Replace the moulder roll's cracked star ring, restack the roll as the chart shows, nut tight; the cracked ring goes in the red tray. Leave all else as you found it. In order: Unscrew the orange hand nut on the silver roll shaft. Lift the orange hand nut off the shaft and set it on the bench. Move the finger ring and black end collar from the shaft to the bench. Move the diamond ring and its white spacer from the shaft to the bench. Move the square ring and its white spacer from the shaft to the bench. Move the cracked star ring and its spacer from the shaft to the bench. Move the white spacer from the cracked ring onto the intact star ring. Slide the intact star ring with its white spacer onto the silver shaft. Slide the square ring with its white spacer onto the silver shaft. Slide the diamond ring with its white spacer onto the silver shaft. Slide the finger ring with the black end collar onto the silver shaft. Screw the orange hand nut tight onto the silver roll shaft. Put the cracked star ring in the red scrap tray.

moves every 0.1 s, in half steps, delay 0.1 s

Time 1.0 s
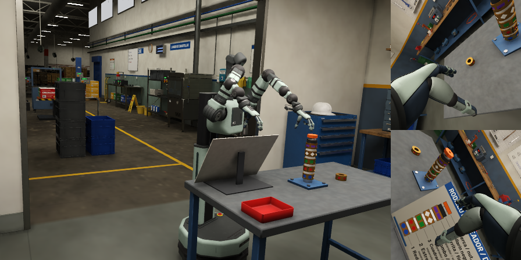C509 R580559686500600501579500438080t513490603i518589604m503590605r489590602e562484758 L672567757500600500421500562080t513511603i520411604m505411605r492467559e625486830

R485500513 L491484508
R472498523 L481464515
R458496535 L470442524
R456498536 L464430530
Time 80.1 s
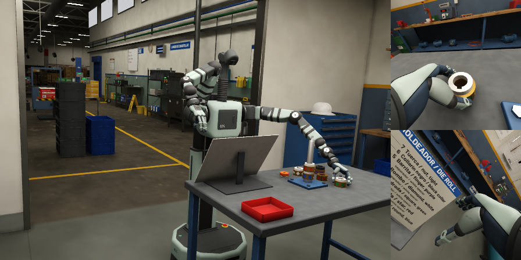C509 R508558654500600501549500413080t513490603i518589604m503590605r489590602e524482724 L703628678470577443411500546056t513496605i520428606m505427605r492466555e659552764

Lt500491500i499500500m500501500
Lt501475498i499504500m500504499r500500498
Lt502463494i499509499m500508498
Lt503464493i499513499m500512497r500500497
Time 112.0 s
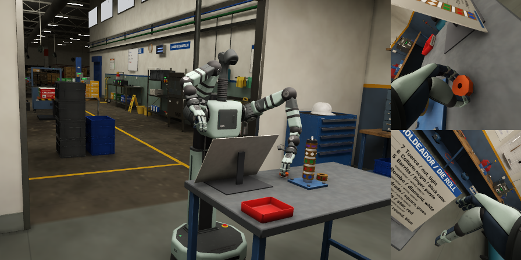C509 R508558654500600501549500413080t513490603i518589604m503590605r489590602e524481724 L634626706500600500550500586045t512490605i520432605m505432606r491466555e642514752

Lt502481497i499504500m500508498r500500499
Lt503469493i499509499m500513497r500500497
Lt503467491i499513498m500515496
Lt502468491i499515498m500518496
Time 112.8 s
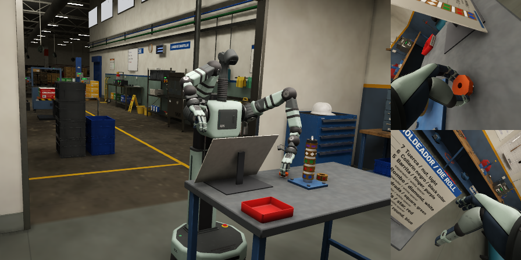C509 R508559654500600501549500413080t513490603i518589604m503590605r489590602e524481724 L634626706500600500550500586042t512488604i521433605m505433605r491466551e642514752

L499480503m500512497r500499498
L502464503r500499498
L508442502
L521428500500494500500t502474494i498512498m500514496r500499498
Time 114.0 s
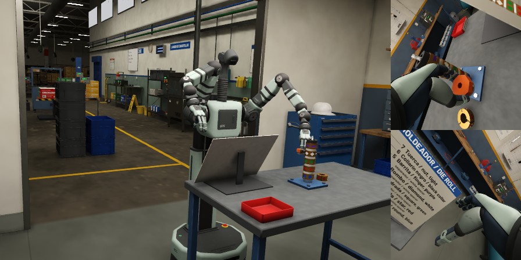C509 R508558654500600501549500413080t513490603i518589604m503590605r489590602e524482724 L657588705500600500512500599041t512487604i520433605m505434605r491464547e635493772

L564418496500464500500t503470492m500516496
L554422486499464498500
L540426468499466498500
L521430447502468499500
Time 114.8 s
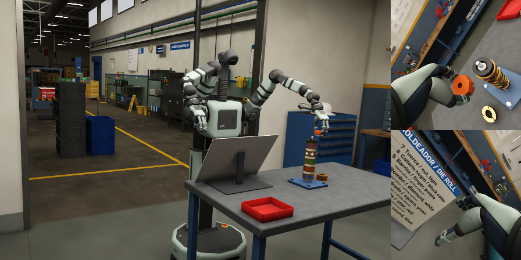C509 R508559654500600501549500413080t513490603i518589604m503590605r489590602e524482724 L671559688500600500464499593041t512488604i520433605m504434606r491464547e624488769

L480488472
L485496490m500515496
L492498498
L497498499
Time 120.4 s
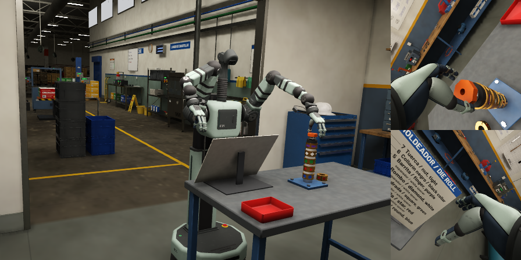C509 R508558654501600501549500413080t513490603i518589604m503590605r489590602e524482723 L661563675500600501459499591072t513506604i520420606m505422606r491466552e619491757

L536500454497498499500t503486502i500501500
L508500445498498501500t506486502
L478498448t506490501
L455494470499498498500t503498500
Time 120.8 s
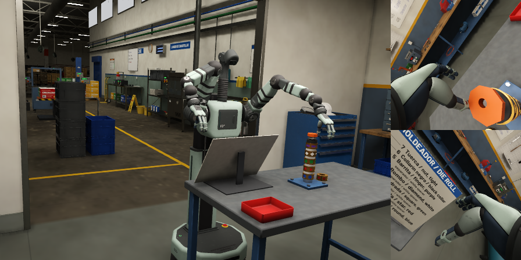C509 R509559654500600501549501413080t513490603i518589604m503590605r489590602e524482723 L669564667499600500457500590062t512496605i520421606m506421606r491466556e623497751

L447494496499496498500t499505500
L455496521t498507499
L468502541t498508499
L494504554500498500500t497511499
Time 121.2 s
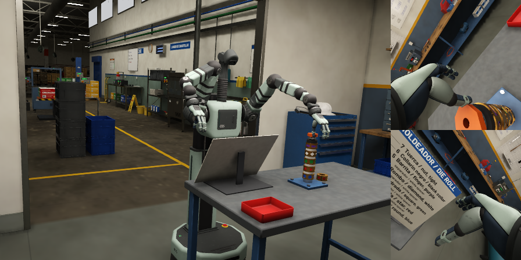C509 R508559654501600501549500413080t513490603i518589604m503590605r489590602e524481724 L659563664500600500456500590057t515491606i520421606m506421606r491467556e618495750

L521504557t493513499
L547502542501498502500t490511498
L565502521500498500500t489507499
L562502488500498500500t488498500
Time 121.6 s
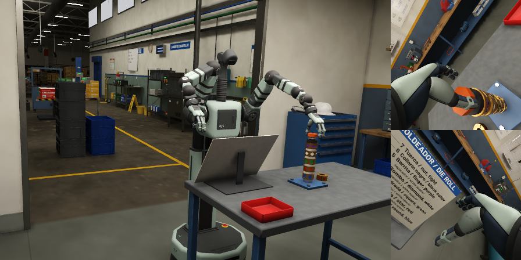C509 R507559654501600501549500413080t513490603i518589604m503590605r489590602e524482724 L660563673500600500455500589074t522508603i520421606m506421606r491467556e618491756

L545500458t487490501
L511504446500500500500t493488501
L480500449500498500500t499489501
L456496472t502493501
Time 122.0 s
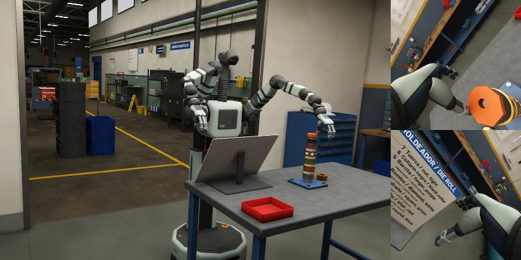C509 R509559654500600501549501413080t513490603i518589604m503590605r489590602e524482723 L669564668500600500453500589070t505504603i520421606m506421606r491467556e622497751

L445494497499498498500t506496501
L451496523t507500501
L466502545500498500500t508507500
L493504557t505513500
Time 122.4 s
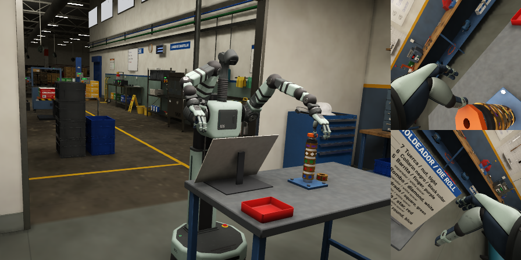C509 R508559654501600501549500413080t513490603i518589604m503590605r489590602e524481724 L660563664501600500453500588053t509487604i520421606m506421606r491467556e617495750

L522506559501496502500t499517499
L548504544t493516499
L565504521500498500500t488512499
L563502490t487502500
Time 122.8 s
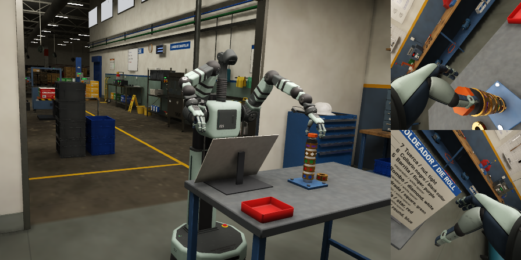C509 R507559654501600501549500413080t513490603i518589604m503590605r489590602e524482724 L660563673500600500451500587071t525505603i520421606m506421606r491467556e617491755

L551500460499498498500t485493501
L518504442t491488502
L483504445500498500500t498488502
L454498468t502490502
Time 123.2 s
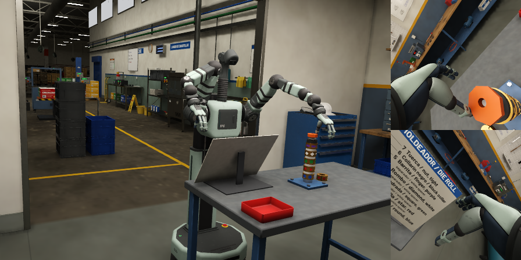C509 R509558654500600501550501413080t513490603i518589604m503590605r489590602e524482723 L670564668500600500450500587074t506508602i520421606m506421606r491467556e622497750

L442494496t506493501
L449496524499498498500t508498501
L464500546500496500500t509506500
L493502557t505512500
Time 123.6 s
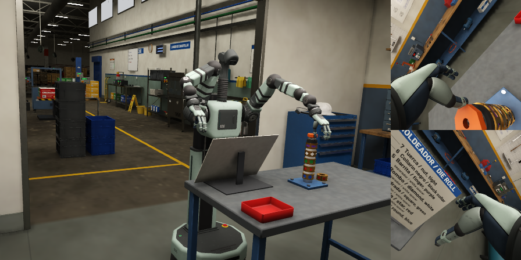C509 R508559654501600501549500413080t513490603i518589604m503590605r489590602e524481724 L660564664500600500450501586053t509487604i520421606m506421606r491467556e616495749

L522504559501496502500t499516499
L550504543t493516499
L566502520500498500500t490511499
L565502489
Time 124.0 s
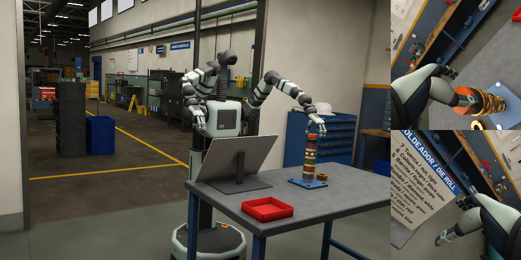C509 R507558654501600501549500413080t513490603i518589604m503590605r489590602e524482724 L661564674499600500448499585075t526509603i520421606m506421606r491467556e618492755

L551500460499498498500t487492502
L519500441t489486502
L481504442500498500500t497487501
L453498467t501490501
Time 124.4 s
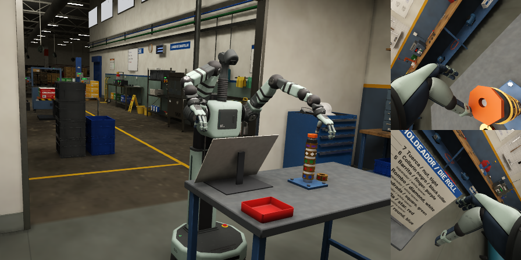C509 R509558654500600501550500413080t513490603i518589604m503590605r489590602e524482723 L670564669500600500447500584073t507507603i520421606m506421606r491467556e621497750

L441494497t505494501
L449496527499498498500t506499501
L465500548500496500500t507506500
L496502558t503513500
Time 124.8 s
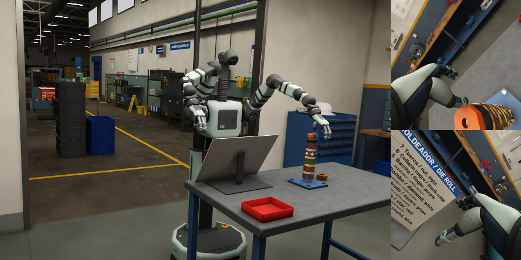C509 R508559654501600501549500413080t513490603i518589604m503590605r489590602e524481724 L660564664500600500446501584053t510487604i520421606m506421606r491467556e616495749

L524504558501496502500t498517499
L551504542t492516499
L566504520500498500500t490511499
L565502489t487501501
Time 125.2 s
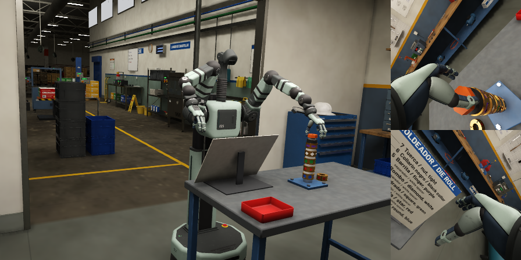C509 R507559654501600501549500413080t513490603i518589604m503590605r489590602e524482724 L662564674499600500444499583076t526510602i520421606m506421606r491466556e618492754

L553500461499498498500t485491502
L538500458t489485502
L523502484t497486502
L502496531t499490501
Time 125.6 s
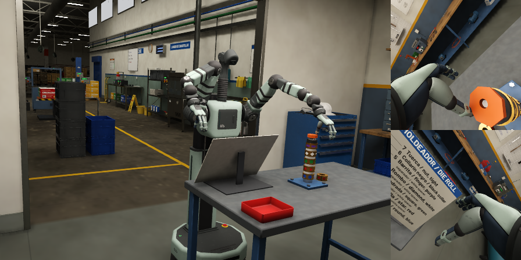C509 R509558654500600501550501413080t513490603i518589604m503590605r489590602e524482723 L672565670500600500443500582073t508507603i520421606m506421606r491467556e621497750

L474492572t504496501
L447492565t506500501
L429496524
L438502496
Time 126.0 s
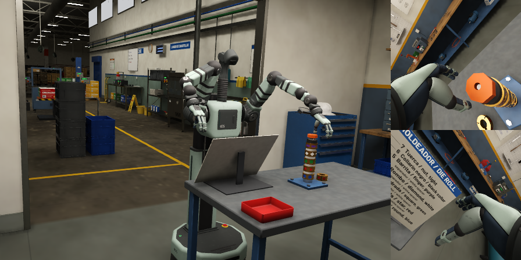C509 R508558655501600500549500413080t513490603i518589604m503590605r489590602e524481724 L667564679500600499443501582065t510499604i520421606m506421606r491466556e618490757

L465502490
hold
L498498504
hold
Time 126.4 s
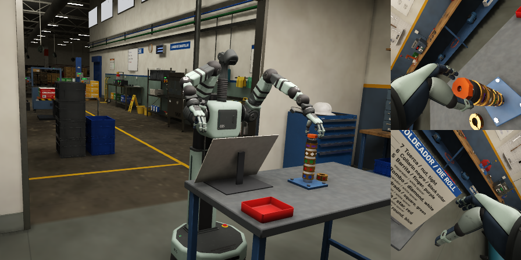C509 R508559653500600501549501413080t513490603i518589604m503590605r489590602e524482723 L659564677500600500443500582066t512500605i520421606m506421606r491466556e613488758

hold
L498498501
L498498501500502500500t500496500i500503500m500504500
L498498501500504500500t500493500i500507500m500507500
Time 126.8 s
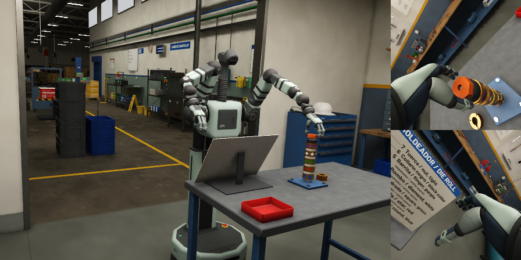C509 R508558654501600501549500413080t513490603i518589604m503590605r489590602e524482724 L659564678500600500443500582066t512500605i520421606m506421606r491466556e613488758

L498498504t500490500i500510500m500510500
Lt500489500i500511500m500511500
Lt500489500i500511500m500512500
Lt500501500i500501500m500502500
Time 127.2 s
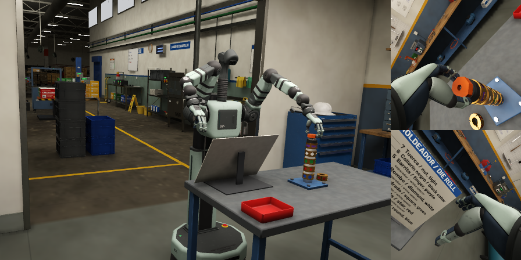C509 R508559654500600501549500413080t513490603i518589604m503590605r489590602e524482724 L658564678500600500445500583049t513492605i520431606m506431606r491466556e614488758

Lt501492500i499501500m500502499r500500499
Lt501479497i499506499m499507497r500500497
Lt502468493i499513498m499513496
hold
